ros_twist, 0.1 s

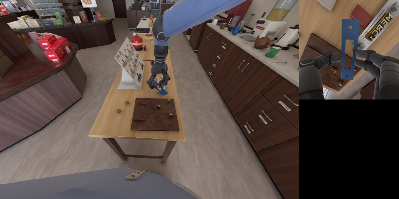R 671 119 913, -3 0 -100, 73 -68 -2, 34, tips 0 -30 159, 15 26 160, -15 26 160. Camera 132 21 1369, 65 19 -74, 28 -96 0

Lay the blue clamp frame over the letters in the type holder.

twist: {linear: {x: 0.285, y: -0.007, z: -0.010}, angular: {x: 0.01, y: -0.02, z: -1.40}}
gripper: {position: 0.019}
thumb: {thumb_x: 0.000, thumb_y: 0.000, thumb_z: 0.000}
index: {index_x: 0.000, index_y: 0.000, index_z: 0.000}
middle: {middle_x: 0.000, middle_y: 0.000, middle_z: 0.000}
